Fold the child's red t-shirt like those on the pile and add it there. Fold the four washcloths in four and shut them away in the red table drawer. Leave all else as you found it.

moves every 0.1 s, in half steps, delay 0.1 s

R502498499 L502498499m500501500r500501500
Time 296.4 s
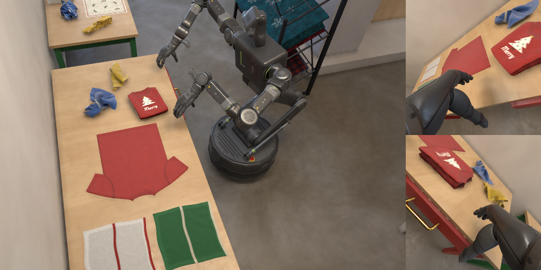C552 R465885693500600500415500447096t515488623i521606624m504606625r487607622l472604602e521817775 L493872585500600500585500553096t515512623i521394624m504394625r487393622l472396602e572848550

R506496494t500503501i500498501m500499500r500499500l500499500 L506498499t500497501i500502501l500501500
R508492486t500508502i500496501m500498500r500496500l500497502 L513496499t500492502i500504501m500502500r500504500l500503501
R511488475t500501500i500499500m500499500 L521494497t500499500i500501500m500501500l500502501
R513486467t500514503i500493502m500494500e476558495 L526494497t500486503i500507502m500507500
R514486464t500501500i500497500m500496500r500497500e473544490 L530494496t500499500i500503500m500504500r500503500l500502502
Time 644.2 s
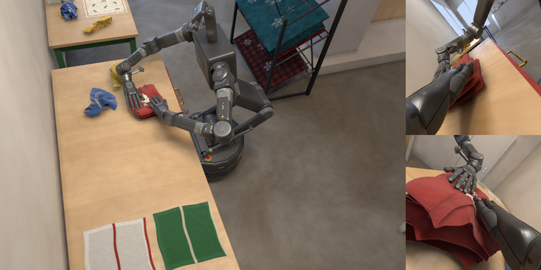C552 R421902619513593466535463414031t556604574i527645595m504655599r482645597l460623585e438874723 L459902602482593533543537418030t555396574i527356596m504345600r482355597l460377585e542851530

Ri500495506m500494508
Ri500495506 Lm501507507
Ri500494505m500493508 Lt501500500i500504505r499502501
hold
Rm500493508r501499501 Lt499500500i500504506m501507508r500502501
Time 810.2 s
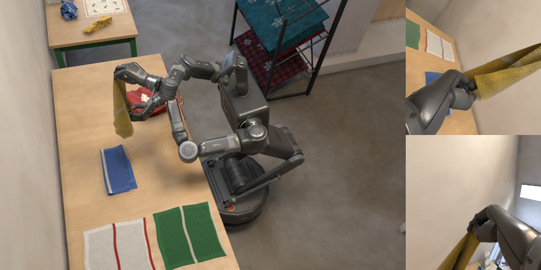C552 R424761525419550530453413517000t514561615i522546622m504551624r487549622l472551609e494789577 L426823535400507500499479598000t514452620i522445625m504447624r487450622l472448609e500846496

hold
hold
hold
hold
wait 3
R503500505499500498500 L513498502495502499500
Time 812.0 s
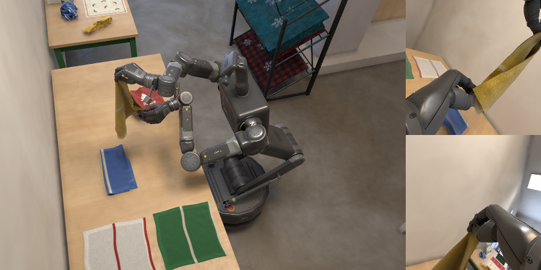C552 R423770532427562529443422525000t514561615i522546622m504551624r487549622l472551609e489790583 L443823534403522509512516598000t513451620i522446625m504446624r487451622l472449609e504860492

R505528520494504490500e488502519 L522498482471510489500
R504526523493504488500e489500520 L521496476472510491500
R507530524493504488500e491496524 L520500475472510491500
R508530525495504487500e491496524 L521498472472510491500
R510532524495504487500e492496526 L521498472471510489500
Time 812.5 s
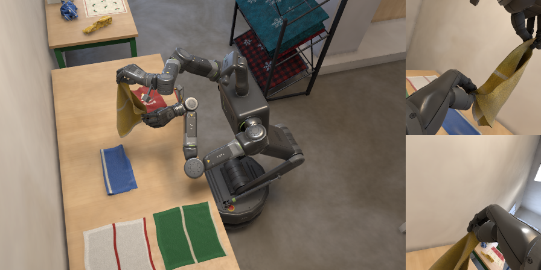C552 R424779538435571528436430531000t514561615i522546622m504551624r487549622l472551609e486788590 L448824528406532510523539589000t513451620i522446625m504446624r487451622l472449609e508857478

R510532524495504487500e492496526 L521498469471510489500
R512532525493504488500e490498527 L520498470472510491500
R514534524493504488500e490500527 L519498468473510490500
R513538522495504487500e494498525 L519498468473510490500
R512538521495504487500e495496524 L516498468472510491500
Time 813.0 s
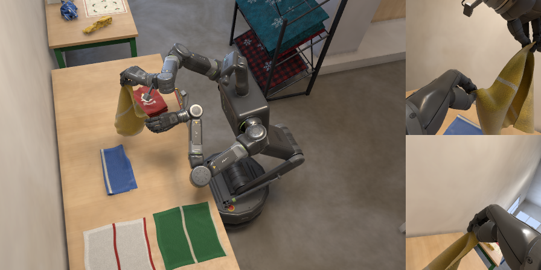C552 R426788543444579526430438536000t514561615i522546622m504552624r487549622l472551609e484787597 L453824520410543509534556575000t513451620i522446625m504446624r487451622l472449609e516853465

R513538522495504487500e496494525 L514496469472510491500
R514538520493504488500e499492522 L513496471472510491500
R511540519493504488500e500492521 L512496472472510491500
R512542516494504485500e500494516 L511496475472510491500
R512542516494504485500e497498518 L510496473472510491500
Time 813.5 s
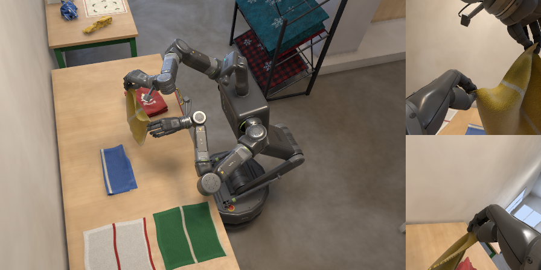C552 R429798547452585523426447541000t514561615i522546622m504552624r487549622l472551609e483786601 L455825513414550506544568559000t513451620i522446625m504446624r487451622l472449609e523850455

R514544515494504485500e494502517 L511494475472510491500
R514546515492504486500e492504518 L509494476471510489500
R514550515494504485500e492506518 L509494476473510490500
R514550515494504485500e494504517 L509494476473510490500
R514550515494504485500e497500515 L510494478472510491500
